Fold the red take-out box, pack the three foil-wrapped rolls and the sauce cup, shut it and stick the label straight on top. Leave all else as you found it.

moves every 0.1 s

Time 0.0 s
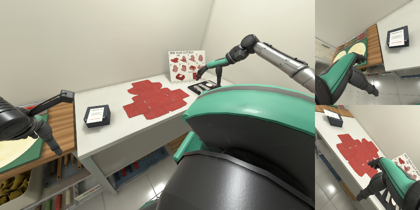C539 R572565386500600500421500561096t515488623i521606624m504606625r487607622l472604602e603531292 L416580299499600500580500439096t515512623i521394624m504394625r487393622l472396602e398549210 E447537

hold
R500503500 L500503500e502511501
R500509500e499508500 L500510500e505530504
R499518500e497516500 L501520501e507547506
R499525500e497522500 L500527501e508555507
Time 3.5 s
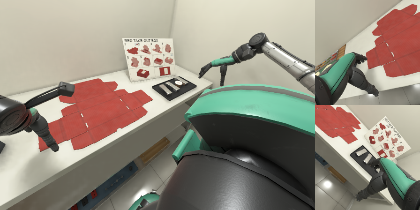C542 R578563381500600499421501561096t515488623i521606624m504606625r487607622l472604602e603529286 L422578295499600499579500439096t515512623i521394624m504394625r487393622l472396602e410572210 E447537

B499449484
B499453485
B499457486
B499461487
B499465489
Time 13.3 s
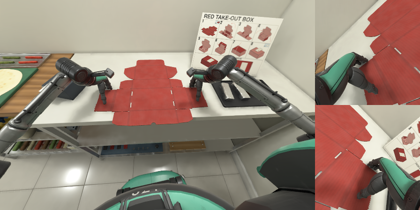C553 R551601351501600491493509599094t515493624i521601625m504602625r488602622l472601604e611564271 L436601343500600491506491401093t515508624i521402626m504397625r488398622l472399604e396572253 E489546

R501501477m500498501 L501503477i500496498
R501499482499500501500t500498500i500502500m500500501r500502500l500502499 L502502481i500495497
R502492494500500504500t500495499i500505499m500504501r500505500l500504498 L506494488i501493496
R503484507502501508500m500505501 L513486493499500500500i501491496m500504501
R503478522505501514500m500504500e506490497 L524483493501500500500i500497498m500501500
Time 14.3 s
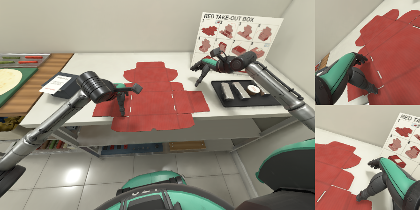C553 R551588371453588510501488599096t515488623i521606624m504606626r488607622l472605602e613563267 L465596325499600501506501400094t515508624i521398625m504399625r488398622l472399604e401577253 E489546

R498494553510507528500 L556504472506500500500
R498497550509507527500 L553503474506501500500
R498500539507507522500 L543503478505501500500
R498500529505505516500 L532502484503500500500
R498499515503503508500 L517501491502500500500
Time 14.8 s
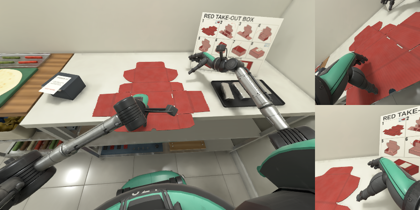C553 R549586392426562525516480597096t515488623i521606624m504606626r488607622l472605602e600574274 L487597314500599510507510401094t515508624i521398626m504399625r488398622l472399604e414584257 E489546

R498500506
hold
hold
L500503498506499501500
L501507496512499501500
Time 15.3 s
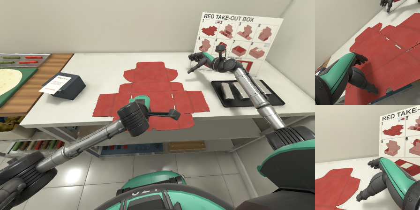C553 R548587392426562526517480596096t515488623i521606624m504606626r488607622l472605602e599575275 L488598314499599516507516402094t515508624i521398626m504399625r488398622l472399604e415585256 E489546

L501507494516500501500
R500499499 L500505494517500501500e487500488
L500505494518500501500e488499489
R498500501500500502500 L500505494518500501500
R490502504500500507500 L500505494516500501500
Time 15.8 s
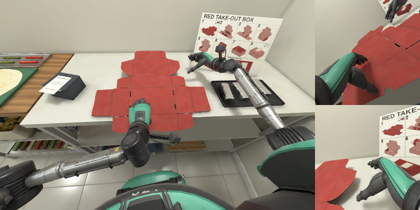C553 R548587393425560526517480596096t515488623i521606624m504606626r488607622l472605602e598575275 L488599312497589545507545411094t515507624i521399626m504399625r488398622l472399604e410585251 E489546

R479503507499499513500 L500505495513500501500
R469505511498498519500 L500504497
R463507514498498522500 L500503499503500500500
R460507518498498522500
R459505519498499520500
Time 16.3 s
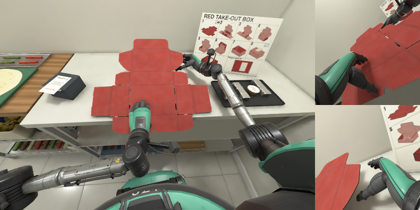C553 R530588399408532521519490598096t515488623i521606624m504606626r488607622l472605602e584582281 L488600311496585553507553415093t514507625i521399626m504399625r488398622l472399604e408586248 E489546

R461503520498499518500 Lt501502499
R464503519498499516500 L500501501499500500500
R470502516499499513500 L500501502495500500500
R478502512499499509500 L500500504491500500500
R488501506 L499499506487500499500t502498501
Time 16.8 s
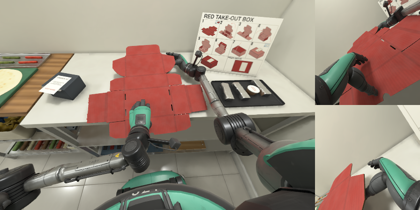C553 R514589407402511519518497598096t515488623i521606624m504606626r488607622l472605602e564581290 L488600312497589545506545411096t514511623i521399626m504399625r488398622l472399604e409586249 E489546

L499499506484500499500
R500500500500500500500 L500499505483500499500t502496502e508498513
L500499504484500499500t501496501e509498513
L500500504484500499500e510498512
L500501503483500499500
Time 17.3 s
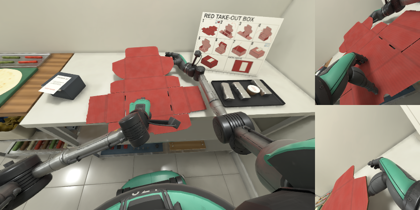C553 R514589407402510519518497598096t515488623i521606624m504606626r488607622l472605602e563581291 L488600313499599517507517402094t516508624i521399626m504399625r488398622l472399604e413585254 E489546

L500503502483500499500t499500500
L500504502483500499500m500500501
Rt501500500 L499505502486500499500
Rt502500500 L499506501489500500500m501503502
L500506499493500500500
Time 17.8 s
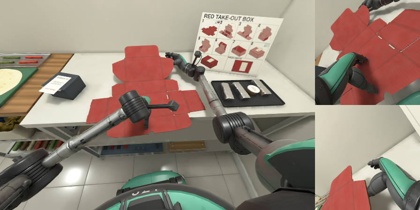C553 R514589407402510519518496598096t514488623i521606624m504606626r488607622l472605602e563581291 L488601314500600496507496400095t515508624i521398626m504396624r488398622l472399604e418585258 E489546

Rt503500500 Lm501504502
hold
Rt503500500 Lm501505502
Lm501506502
Rt503500500
Lm501507502
hold
Rt503500500 Lm501508502
Rt503501500
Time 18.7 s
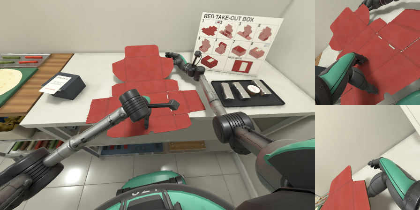C553 R514589407402510518518496598096t515489623i521606624m504606626r488607622l472605602e563581291 L488601314500600496508496400095t515508624i521398626m504396625r488398622l472399604e418585259 E489546

Rt503503500 Lm501508502
Lm501509502
R499499500t503501500
R492498497499498500500t504500500
R483496493499495499500t502499500 Lm502509502
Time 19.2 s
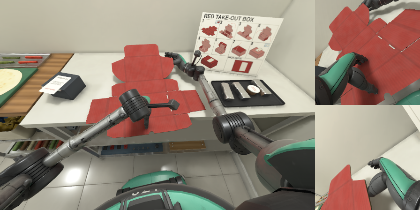C553 R512588406402510517516497599096t517492623i521606624m504606626r488607622l472605602e563581291 L488600314500600496508496400095t515508624i521398626m504397625r488398622l472399604e418585259 E489546

R480490490500493499500 Lm502509502
R484484487500493498500t501499500 Lm502509502
R491477483500494497500 L500507498m501509502
R497472478499495497500 Lm501509502
R501468472499495496500t501500500
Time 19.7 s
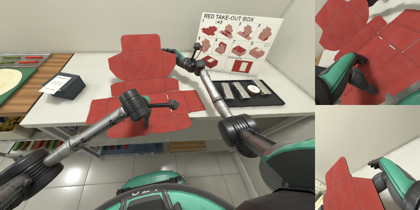C553 R507578397401514506506497600096t517492623i521606624m504606626r488607622l472605602e568582289 L488600314500600496508496400094t515508624i521398626m504399625r488398622l472399604e418585259 E489546

R502467465500495496500e537500485
R503470459500495495500e539499482
R503475455499494496500t501499500e537499480 Lm501507502
R504482453499494496500 Lm500505501
R504488452499493496500
